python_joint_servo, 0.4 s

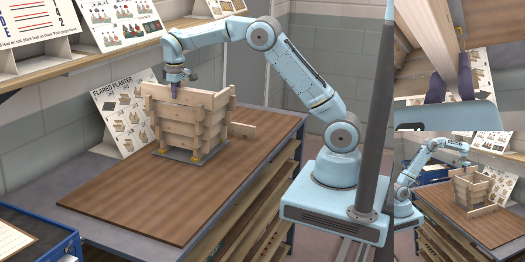R joints -9 37 -5 69 -22 87 -21, 654 68 281, 0 0 -100, 0 100 0, 16. Torso joints 579. Base. Camera -176 1405 795, 45 -81 -39, -88 -48 0
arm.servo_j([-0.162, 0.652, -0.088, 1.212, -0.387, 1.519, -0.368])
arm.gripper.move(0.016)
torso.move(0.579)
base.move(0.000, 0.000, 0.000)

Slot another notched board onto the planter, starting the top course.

arm.servo_j([-0.162, 0.659, -0.086, 1.237, -0.374, 1.481, -0.355])
arm.gripper.move(0.000)
